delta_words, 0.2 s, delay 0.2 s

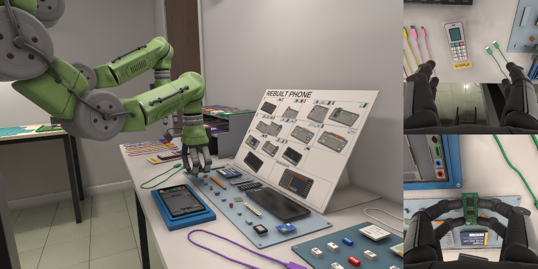R -29 268 759, 1 100 1, -36 -1 93, 21, tips 18 -19 130, 18 18 131, -18 18 131, -18 -18 131. L -145 130 997, 0 100 0, 36 0 -93, 126, tips 18 74 147, 18 -74 147, -18 -74 147, -18 74 147. Base. Camera 303, -1 19 98, 100 5 0

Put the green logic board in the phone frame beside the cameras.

R left 41 near 72 tipnear 1 close 3t500501499i500497499m500496499r500504498 L right 0 tipaway 0 B500500500
